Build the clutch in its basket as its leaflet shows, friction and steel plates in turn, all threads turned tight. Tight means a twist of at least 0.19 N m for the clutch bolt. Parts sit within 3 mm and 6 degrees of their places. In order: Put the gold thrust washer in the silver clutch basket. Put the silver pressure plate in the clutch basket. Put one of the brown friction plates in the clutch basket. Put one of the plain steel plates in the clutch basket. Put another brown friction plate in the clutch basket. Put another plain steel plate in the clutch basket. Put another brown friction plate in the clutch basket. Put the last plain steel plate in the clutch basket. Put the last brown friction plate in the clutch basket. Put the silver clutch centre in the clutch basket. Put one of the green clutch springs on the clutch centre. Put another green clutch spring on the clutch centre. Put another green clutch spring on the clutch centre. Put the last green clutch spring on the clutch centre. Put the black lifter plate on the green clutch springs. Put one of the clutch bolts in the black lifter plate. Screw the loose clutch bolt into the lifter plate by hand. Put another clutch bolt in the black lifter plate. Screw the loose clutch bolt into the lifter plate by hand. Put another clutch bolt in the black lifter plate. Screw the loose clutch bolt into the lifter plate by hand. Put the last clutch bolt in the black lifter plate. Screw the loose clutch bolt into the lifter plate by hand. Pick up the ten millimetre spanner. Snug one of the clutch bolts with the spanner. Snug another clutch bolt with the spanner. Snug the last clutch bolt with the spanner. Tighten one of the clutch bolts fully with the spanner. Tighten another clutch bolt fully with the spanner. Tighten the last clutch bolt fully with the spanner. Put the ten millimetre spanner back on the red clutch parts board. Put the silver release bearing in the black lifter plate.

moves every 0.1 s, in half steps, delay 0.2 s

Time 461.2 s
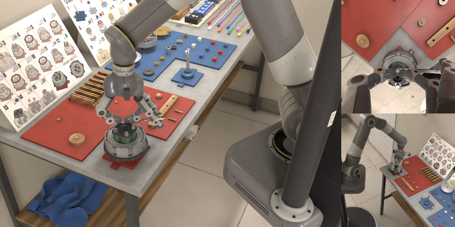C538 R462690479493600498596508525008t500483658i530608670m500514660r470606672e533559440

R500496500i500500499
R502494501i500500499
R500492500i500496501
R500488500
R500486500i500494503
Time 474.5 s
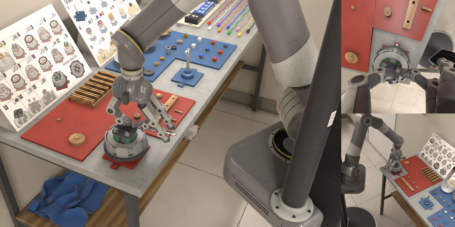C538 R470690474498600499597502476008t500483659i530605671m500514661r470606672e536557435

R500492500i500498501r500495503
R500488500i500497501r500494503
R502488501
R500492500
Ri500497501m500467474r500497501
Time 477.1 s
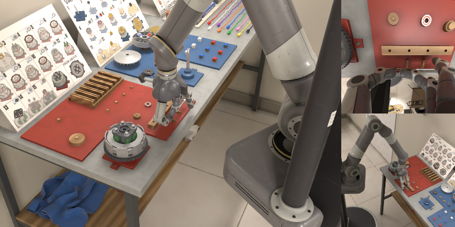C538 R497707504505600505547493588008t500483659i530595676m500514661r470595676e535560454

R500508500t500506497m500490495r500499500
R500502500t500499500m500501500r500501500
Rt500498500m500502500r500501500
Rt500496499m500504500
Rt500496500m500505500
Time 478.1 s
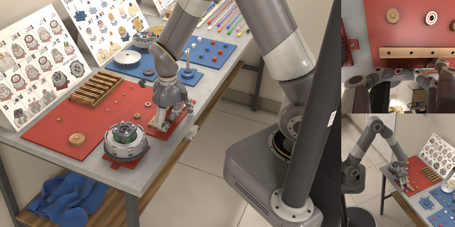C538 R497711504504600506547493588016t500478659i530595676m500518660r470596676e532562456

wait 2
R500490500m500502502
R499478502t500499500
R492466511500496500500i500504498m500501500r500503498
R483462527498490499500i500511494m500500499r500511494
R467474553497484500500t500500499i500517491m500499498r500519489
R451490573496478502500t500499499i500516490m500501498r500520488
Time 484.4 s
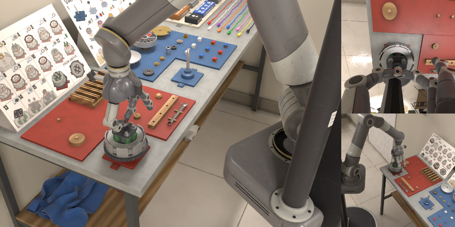C538 R464686473501600504545496589015t500479658i530594677m500518660r470600675e536557438

hold
hold
hold
R500500500498500503500
R502500501495500504500
R502500501
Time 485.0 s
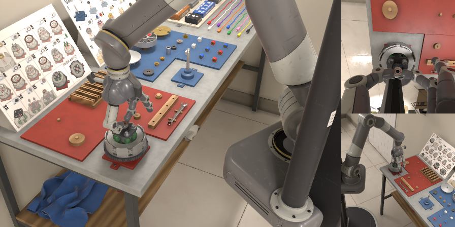C538 R464687473502600503545497589015t500479658i530594677m500518660r470600675e535558439

R500502500
R500506497
R501506498
R502506501
R500506500
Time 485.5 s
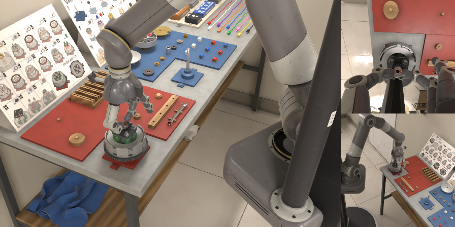C538 R464687473500600501545499589015t500479658i530594677m500518660r470600675e535558440

R500508500
R500508500t500505497m500493497
Rt500502499m500497499
Rt500499500m500501500
Rt500497500m500502500
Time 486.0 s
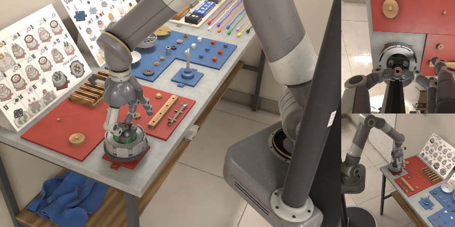C538 R464689473500600501545499589015t500479658i530594677m500518660r470600675e534559440

Rt500496500m500504500
Rt500497500i500511494r500509494
Ri500517491r500514491
Ri500517491r500515490
Ri500516489r500516489
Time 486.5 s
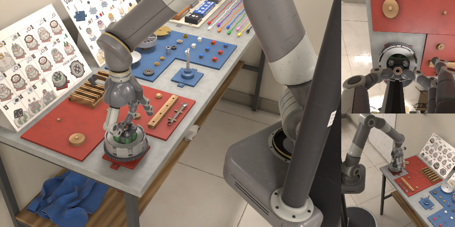C538 R464690473500600501545499589021t500476658i530596676m500521660r470601674e534559440

Ri500514489r500512491
Ri500511491r500508493
Rr500504497
Ri500504497r500503497
R500498500t500501500
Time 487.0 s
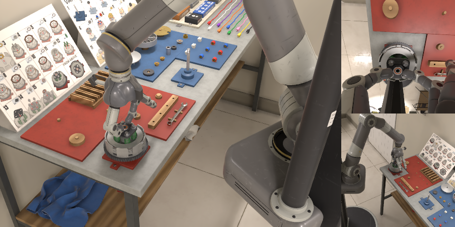C538 R464690473500600501545499589023t500475658i530621660m500522660r470622659e534559440

R500488500r500502498
R502474501t500500499m500501500
R506452499
R508436499t500498500m500502500
R515434496
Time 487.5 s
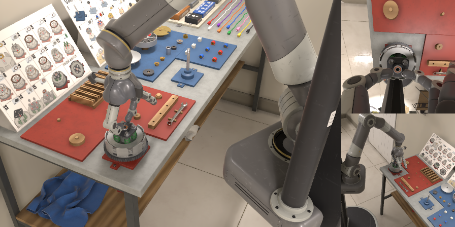C538 R464687473500600501545499589022t500476658i530625657m500522660r470625657e536558439

R522442496500500500500t500496501m500504500
R529454494
R532460493t500497500
R535464493t500496500m500504500
R536466494m500503500
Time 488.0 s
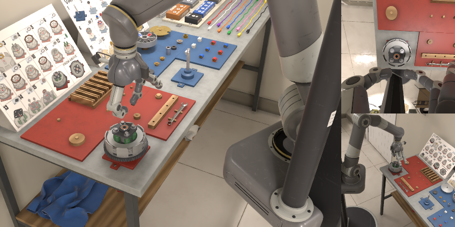C538 R469671472499600501545499589029t500473658i530625657m500526660r470625657e549552438

R537468492t500495500m500505500
R535470493t500497500m500502500
R529474494t500496500m500504499
R521482495t500497500
R511490498
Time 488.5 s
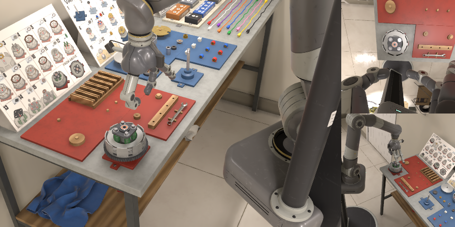C538 R479661470499600501545500589039t500468658i530625657m500531661r470625657e563549437

Rm500501500
hold
hold
hold
hold
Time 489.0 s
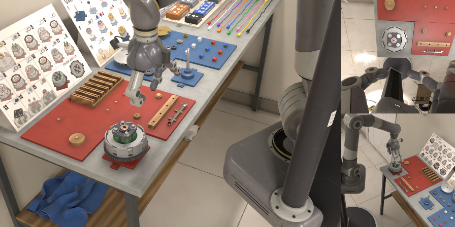C538 R482658469499600501545499589044t500465658i530625657m500533660r470625657e566548436

hold
hold
hold
hold
hold
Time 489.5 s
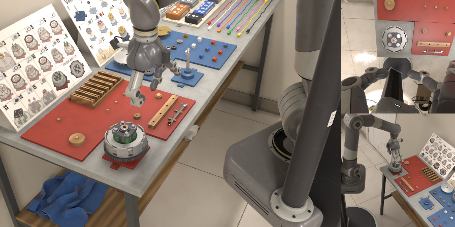C538 R482658469500600501545499589044t500465658i530625657m500533660r470625657e566548436

hold
hold
hold
hold
hold
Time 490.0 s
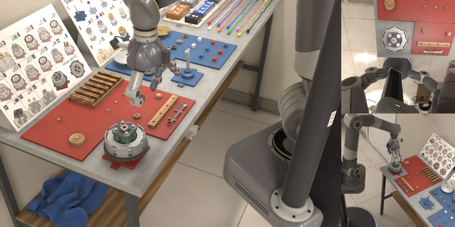C538 R482658469500600501545499589044t500465658i530625657m500533660r470625657e566548436

done
